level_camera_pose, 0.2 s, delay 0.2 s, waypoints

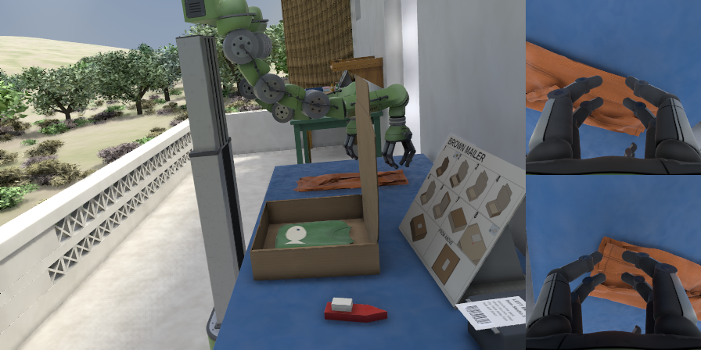R 461 466 1645, 0 100 0, -97 0 -23, 27, tips 18 -23 146, 18 20 146, -18 20 146, -18 -20 146. L 347 456 1802, -1 100 0, 97 1 23, 31, tips 18 24 147, 18 -23 146, -18 -23 146, -18 23 146. Base. Camera 544, -3 26 96, 99 12 0
R615617661500600500403500477027t500500500i500500500m500500500r500500500 L587614701499600500597501523031t500500500i500500500m500500500r500500500 B500500500

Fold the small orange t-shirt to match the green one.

R615617660500600500400500491032t500498501i500504501m500504501r500496501 L595615700500600499600500509032t500500499i500499500m500499500
